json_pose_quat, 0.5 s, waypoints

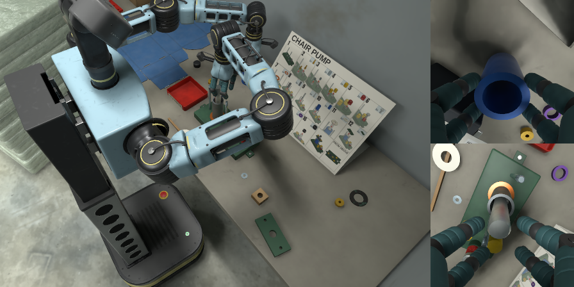R 401 -11 185, 0 0 -100, 84 54 0, 32, tips 19 -25 131, 19 23 131, -19 22 131, -19 -22 131. L 613 114 91, 0 0 -100, -74 -68 0, 43, tips 19 30 131, 19 -30 131, -19 -30 131, -19 29 131. Base. Camera -36 -631 999, 30 46 -83, 84 -54 0
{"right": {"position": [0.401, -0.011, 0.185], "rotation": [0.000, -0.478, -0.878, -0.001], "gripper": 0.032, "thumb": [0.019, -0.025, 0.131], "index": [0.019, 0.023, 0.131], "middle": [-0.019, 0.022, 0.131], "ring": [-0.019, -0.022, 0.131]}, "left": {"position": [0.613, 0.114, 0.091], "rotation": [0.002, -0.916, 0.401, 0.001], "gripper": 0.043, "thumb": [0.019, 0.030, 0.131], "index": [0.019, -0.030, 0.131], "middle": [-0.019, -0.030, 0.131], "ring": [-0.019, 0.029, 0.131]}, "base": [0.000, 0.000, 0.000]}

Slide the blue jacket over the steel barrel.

{"right": {"position": [0.400, -0.015, 0.208], "rotation": [0.001, -0.480, -0.877, 0.000], "gripper": 0.043, "thumb": [0.019, -0.035, 0.131], "index": [0.019, 0.034, 0.131], "middle": [-0.019, 0.034, 0.131], "ring": [-0.019, -0.034, 0.131]}, "left": {"position": [0.604, 0.109, 0.121], "gripper": 0.026, "thumb": [0.019, 0.014, 0.127], "index": [0.019, -0.006, 0.124], "middle": [-0.019, -0.006, 0.124], "ring": [-0.019, 0.006, 0.124]}}
